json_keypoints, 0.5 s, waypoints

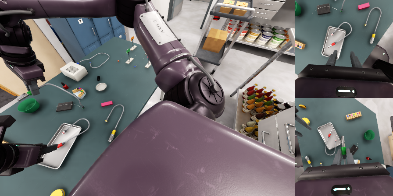R 588 -58 294, 21 37 -90, 98 -8 20, 15. L 437 64 195, 25 -25 -94, -87 -49 -10, 42. Base. Camera 92 -61 610, 29 -48 -83, -86 -51 0
{"right": {"points": [562.2, -102.2, 402.2, 571.1, -56.2, 290.3, 604.9, -58.9, 297.2]}, "left": {"points": [406.8, 93.6, 307.5, 410.0, 48.5, 192.1, 463.7, 78.8, 198.4]}, "base": [0.0, 0.0, 0.000]}

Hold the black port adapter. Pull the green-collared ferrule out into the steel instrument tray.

{"right": {"points": [574.7, -84.1, 363.0, 596.3, -43.8, 251.6, 614.8, -50.7, 254.5]}, "left": {"points": [406.9, 93.7, 307.5, 410.1, 48.5, 192.2, 463.7, 78.8, 198.4]}, "base": [0.1, -0.2, 0.000]}
